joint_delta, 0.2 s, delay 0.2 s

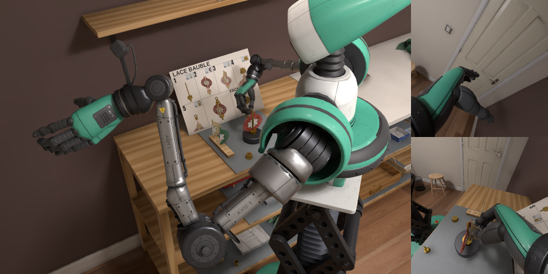R joints 16 55 -11 53 106 -93 -71, 355 -454 939, -33 38 -87, 64 76 9, 0, tips 15 40 123, 24 52 125, 5 52 125, -10 43 56, -22 42 51. L joints 43 45 5 127 12 -105 112, 479 411 1441, 95 -9 -31, -6 -99 10, 96, tips 15 12 123, 21 -106 124, 4 -106 125, -13 -107 122, -28 -104 102. Torso joints 414. Base. Camera -84 892 1875, 35 -72 -60, -92 -39 -6

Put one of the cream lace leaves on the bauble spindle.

R501495498495497503496501t502517493i497491496m500491495r500500500l501500501
